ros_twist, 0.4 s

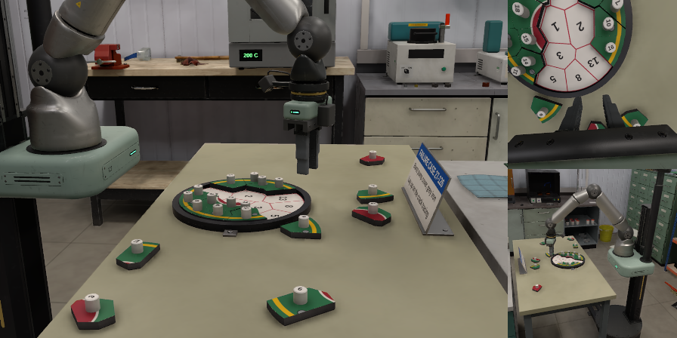R 561 -113 82, 0 0 -100, 37 93 0, 32. Base. Camera 599 -1070 354, -14 95 -28, 99 14 -2

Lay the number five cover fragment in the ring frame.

twist: {linear: {x: 0.201, y: 0.085, z: -0.025}, angular: {x: 0.00, y: 0.00, z: 0.03}}
gripper: {position: 0.032}
cmd_vel: {linear: {x: 0.000, y: 0.000}, angular: {z: 0.000}}
